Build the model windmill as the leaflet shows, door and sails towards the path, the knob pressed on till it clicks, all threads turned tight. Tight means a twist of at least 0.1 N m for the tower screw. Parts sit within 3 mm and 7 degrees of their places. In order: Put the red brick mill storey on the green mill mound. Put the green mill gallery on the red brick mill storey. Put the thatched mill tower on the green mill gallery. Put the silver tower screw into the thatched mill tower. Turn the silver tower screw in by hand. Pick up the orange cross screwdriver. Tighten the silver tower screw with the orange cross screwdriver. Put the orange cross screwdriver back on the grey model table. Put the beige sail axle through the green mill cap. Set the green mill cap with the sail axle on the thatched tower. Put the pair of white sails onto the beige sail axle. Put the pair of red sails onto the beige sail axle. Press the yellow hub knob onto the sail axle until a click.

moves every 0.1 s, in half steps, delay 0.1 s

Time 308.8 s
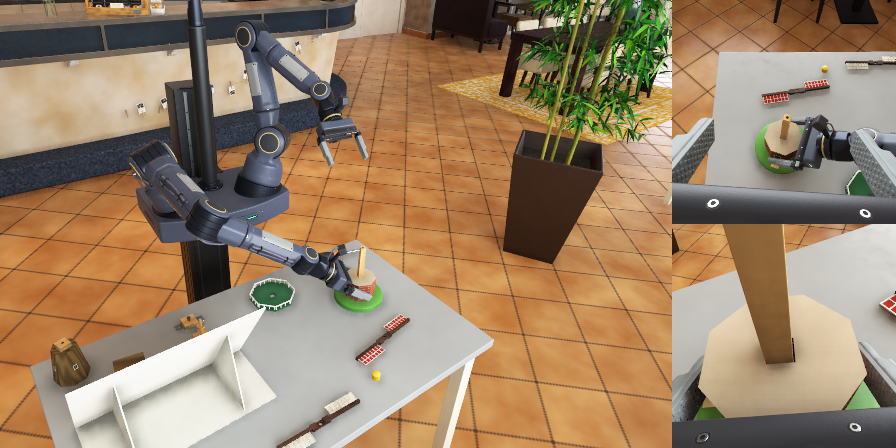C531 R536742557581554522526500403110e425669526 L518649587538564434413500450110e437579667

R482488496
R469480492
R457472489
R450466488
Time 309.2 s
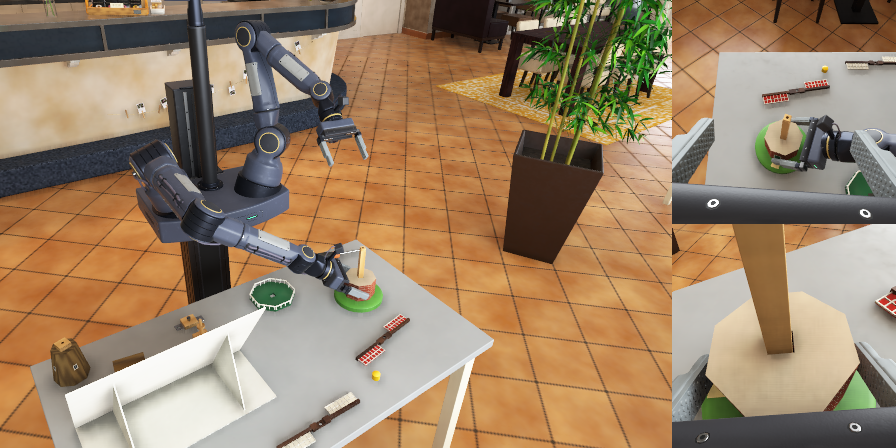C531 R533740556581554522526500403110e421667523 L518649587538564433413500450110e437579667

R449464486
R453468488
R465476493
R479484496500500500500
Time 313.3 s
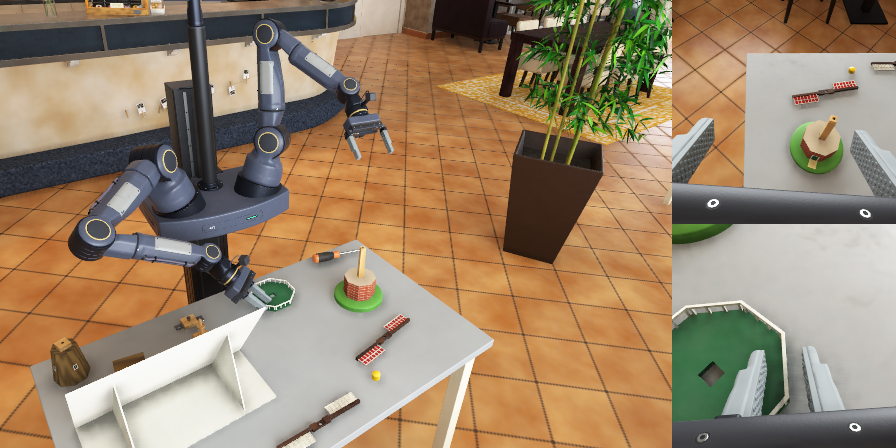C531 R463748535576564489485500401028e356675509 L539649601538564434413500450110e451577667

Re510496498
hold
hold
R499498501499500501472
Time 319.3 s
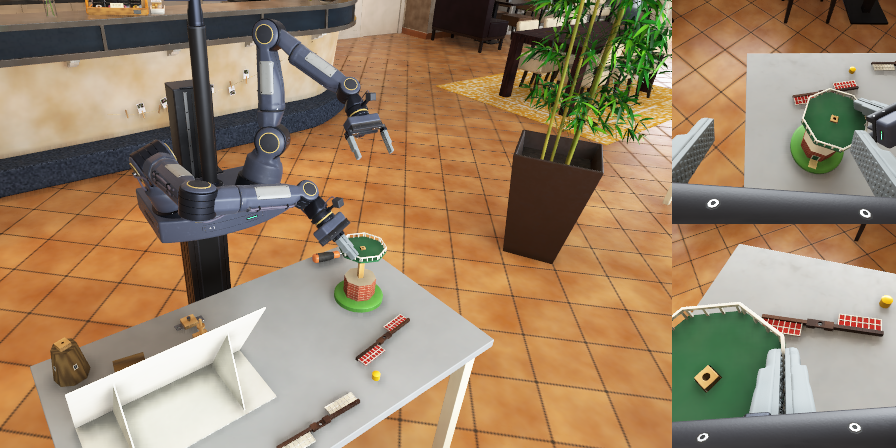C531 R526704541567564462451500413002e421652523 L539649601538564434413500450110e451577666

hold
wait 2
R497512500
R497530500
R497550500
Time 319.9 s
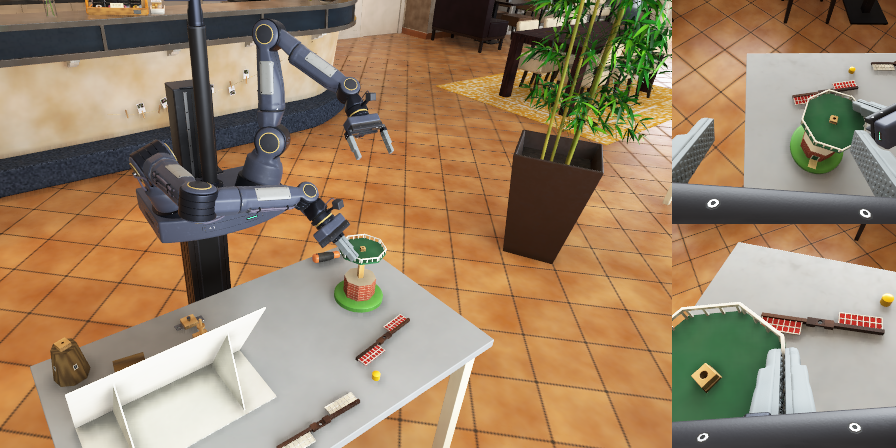C531 R526706541567564462451500413002e421653523 L539649601538564433413500450110e451577666

R496562501
R496568501
R497566500
R497554500501500501500
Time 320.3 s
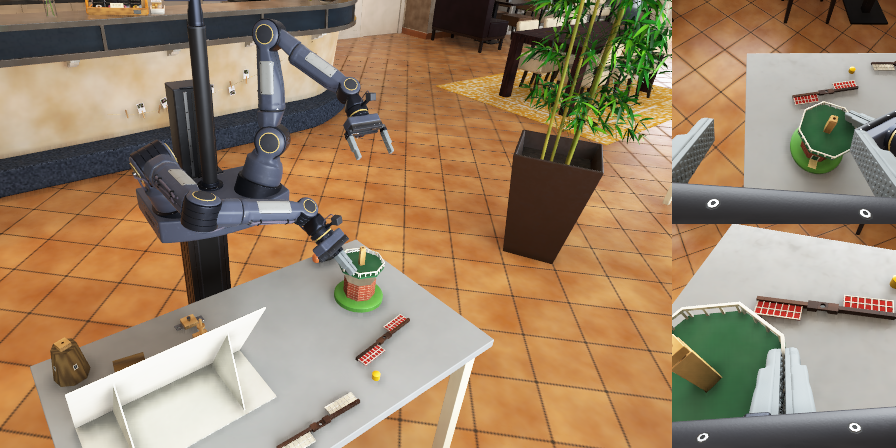C531 R526720541567564462451500413002e422660523 L539649601538564433413500450110e451577666

R497538500
R496524501
R497516503
R497508500
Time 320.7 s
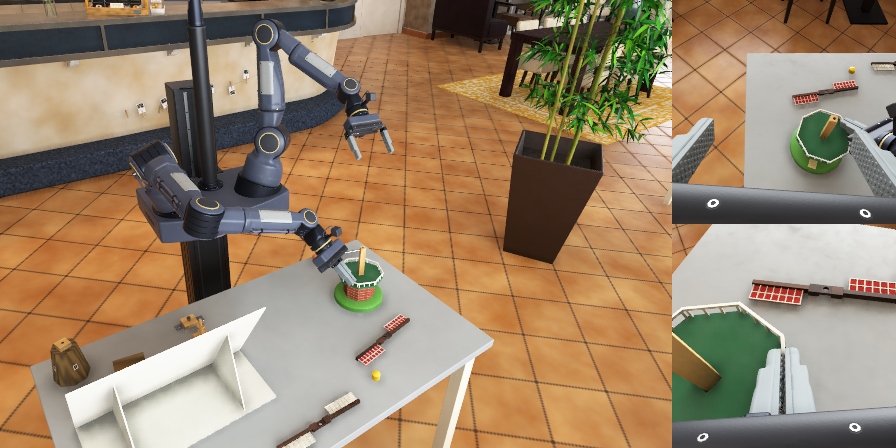C531 R526728541566565462451500413002e423666524 L539649601538564433413500450110e451577666

R497504500
R497502500
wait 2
R497500500500500500524
hold
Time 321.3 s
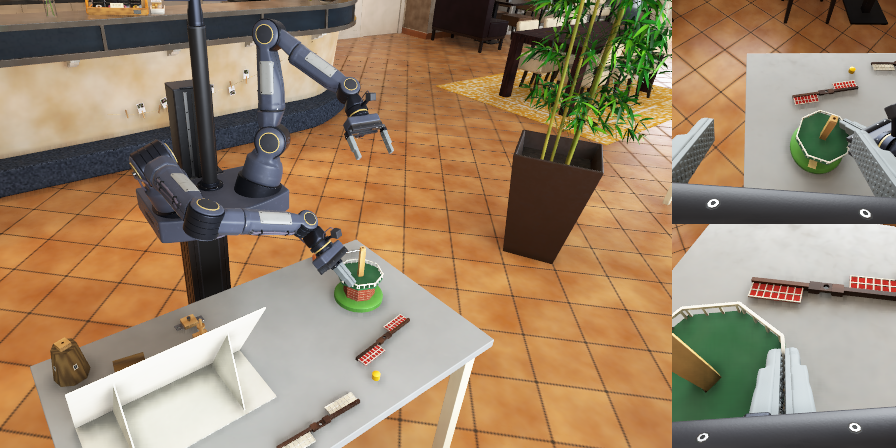C531 R526729541566565462451500413002e423667525 L539649601538564433413500450110e451577666

hold
hold
hold
hold
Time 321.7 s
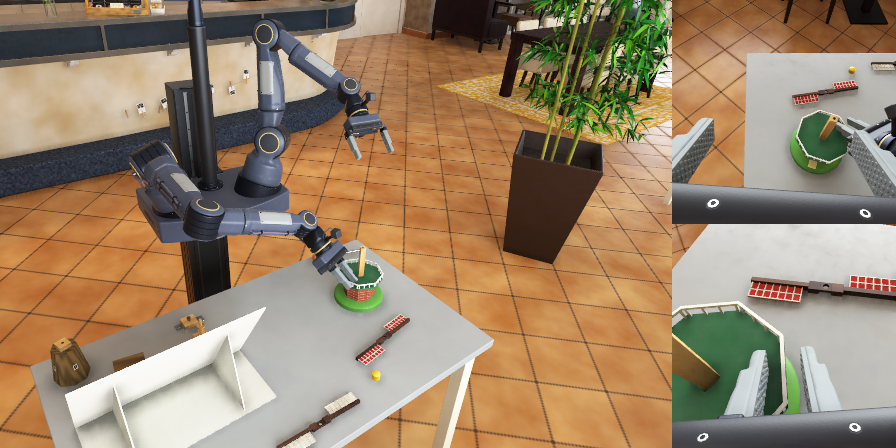C531 R526729541566565462451500413026e423667524 L539649601538564433413500450110e451577666

R493494504
R486486509
R475474514
R465466519e481484485
R459460522e483482486
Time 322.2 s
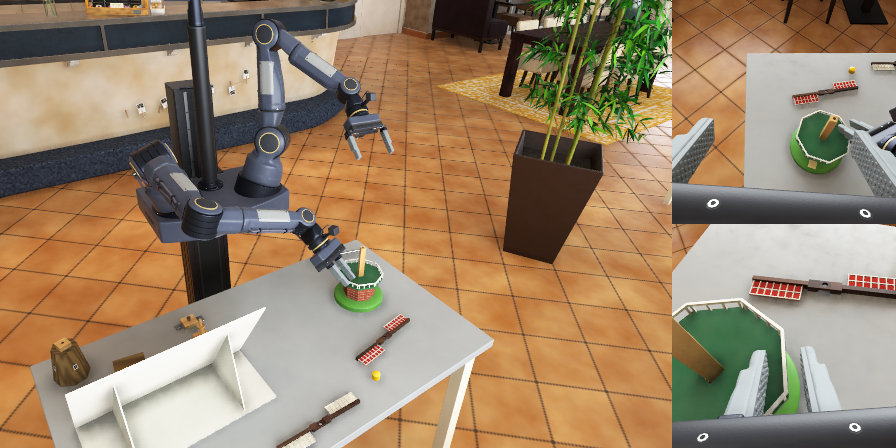C531 R523727543566565463451500413026e422665523 L539649601538564433413500450110e451577666

R456458522e484478487
R461462520
R469472517
R480482512
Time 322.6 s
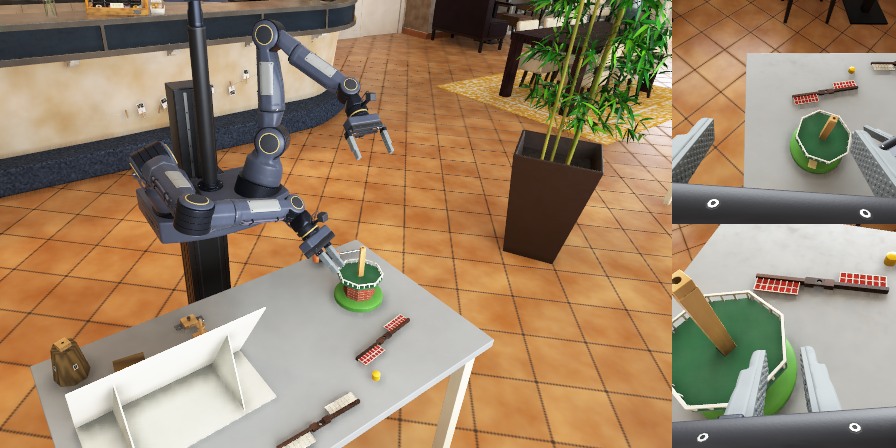C531 R514718547567565463451500413026e418661520 L539649601538564433413500450110e451578666

hold
hold
hold
hold
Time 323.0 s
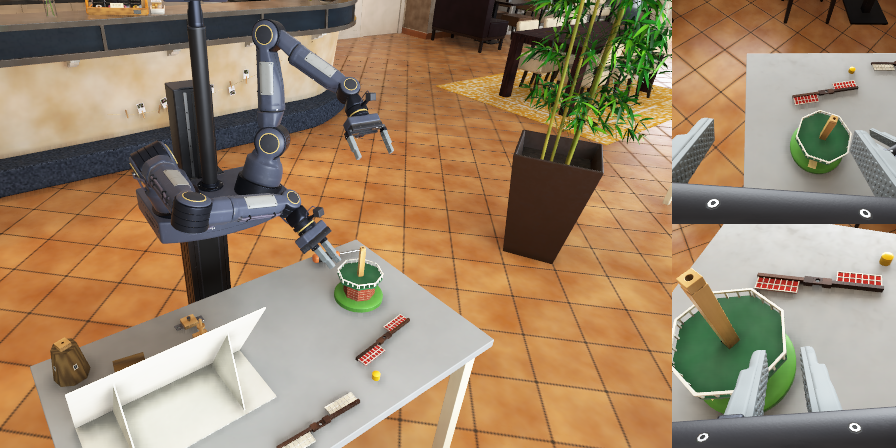C531 R512716549566565462451500413026e417659520 L539649601538564433413500450110e451578666

R474500489500508500540
R447500477500516500540
R419502460499524499540
R396506449499530499540e445508471
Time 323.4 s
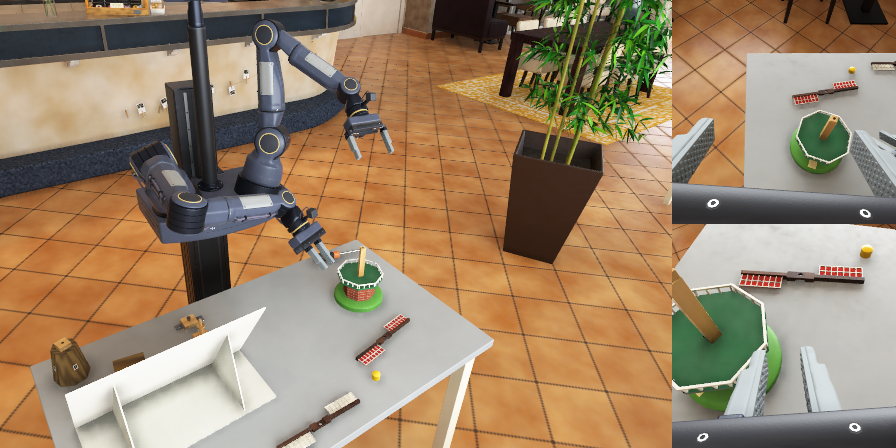C531 R505717546563565458444500417026e414659518 L539649601538564433413500450110e451578666

R385506443500534500540e436512468
R386506445500536500540e439504471
R386506445500536500540e440502478
R385506446500536500540e435504478
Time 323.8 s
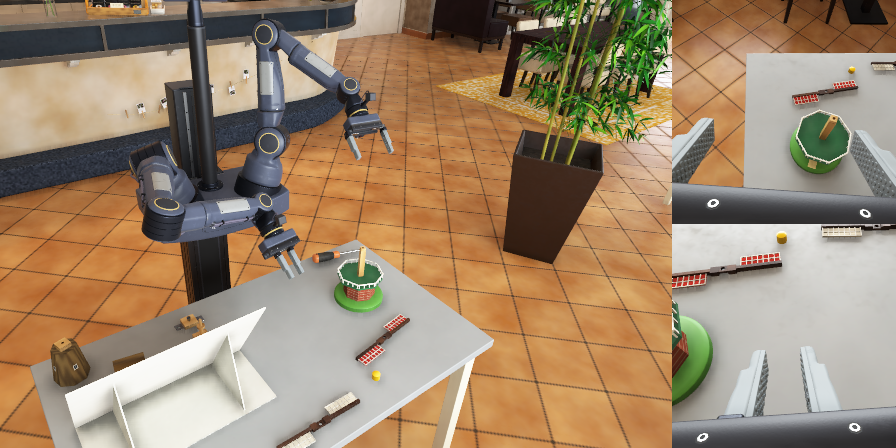C531 R481718534551564443425501433026e402661512 L539649601538564433413500450110e451577666

R381506445499536501540e426508478
R385506446499534501540e426506484 Le503500500
R385506446500536500531
R381508445500536500500
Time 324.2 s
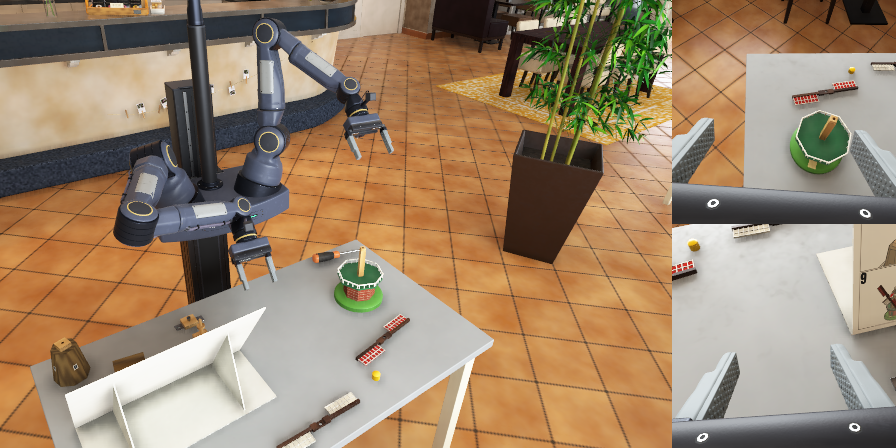C531 R456720522535564432411501455080e386661508 L539649601538564433413500450110e451576666

R383506448499536501500
R383506448499536501500
R385504449500534500500
R382506449500536500500
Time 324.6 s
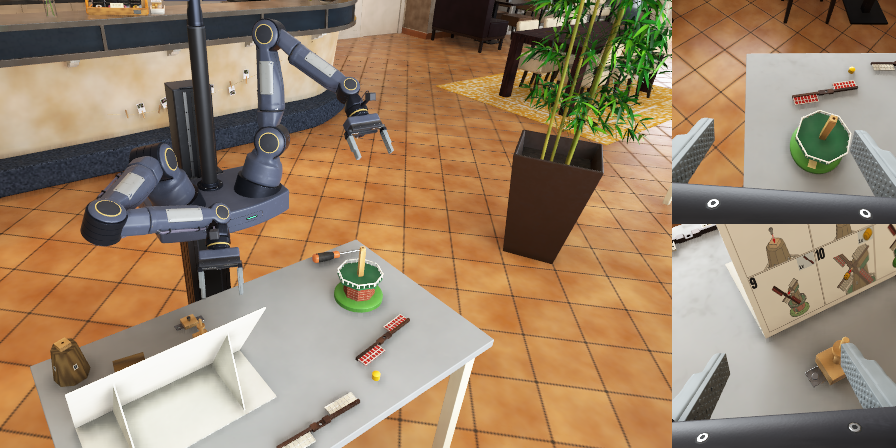C531 R431721510516564425402501479090e367661506 L539649601538564433413500450110e451577666

R383506450500536500500
R383506450499536501500e401486521
R388506452499534501500e408488528
R385506452500534500500
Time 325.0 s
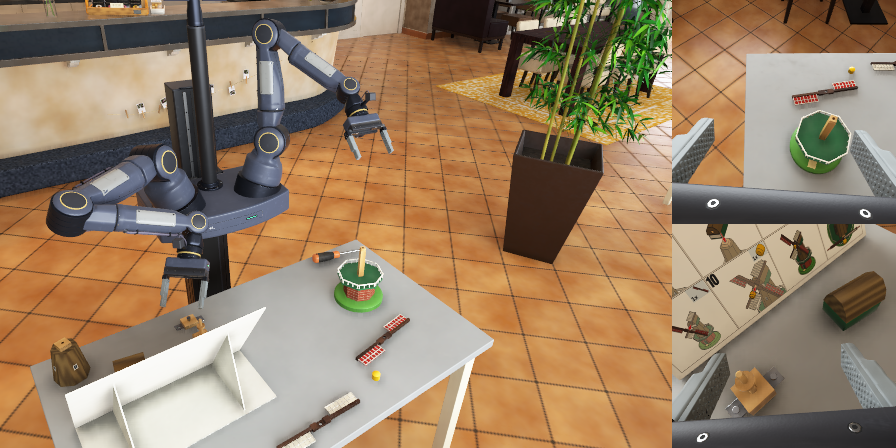C531 R406723500496564423400501505090e346658510 L539649601538564433413500450110e451577666

R382506452500534500500
R382504452500534500500
R385504452500536500500
R388504455500534500500
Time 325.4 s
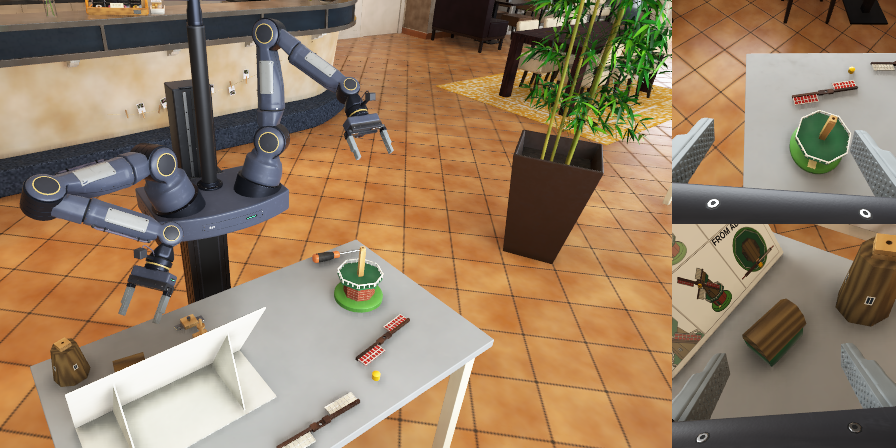C531 R381724489477565427405501530090e327652519 L539649600538564433413500450110e451577666

R385506455499534501500e444482543
R388504457499534501500e452488540
R408504466500528500500
R436502474500520500500
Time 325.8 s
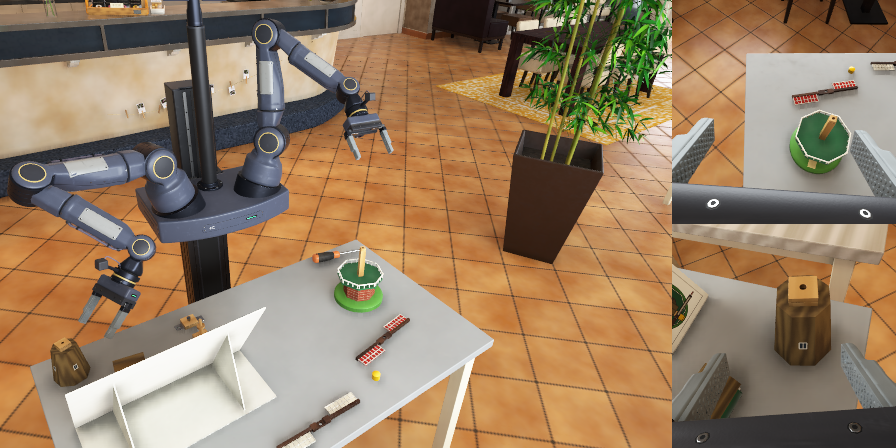C531 R357726479459564435416501553090e315648528 L539649600538564433413500450110e451577666

R467500488
hold
R500498503
hold
hold
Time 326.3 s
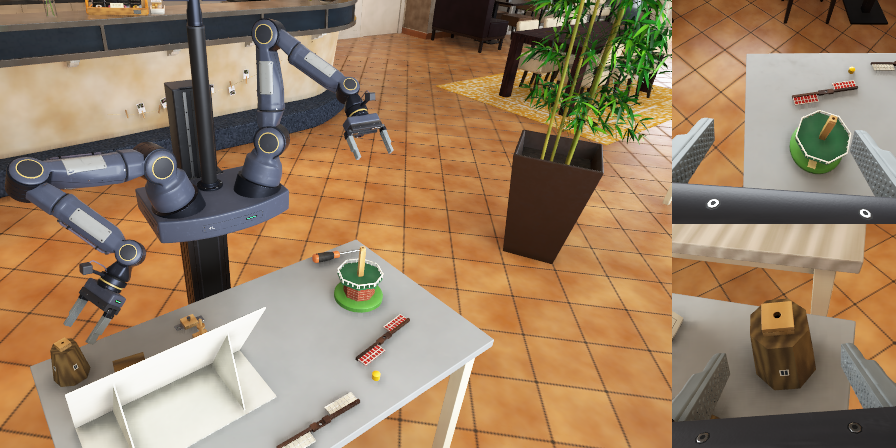C531 R351726477455564438419500559090e313647531 L539649600538564434413500450110e451577666

hold
R503498503
R504498504
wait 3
R494506494
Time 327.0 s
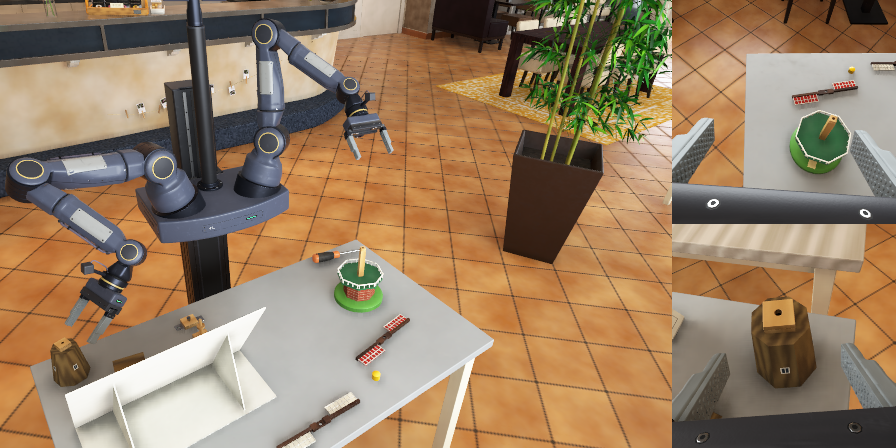C531 R351726477455564438419500558090e313647530 L539649600538564434413500450110e451577666

R489514486
R481522476
R478528468
R476530465
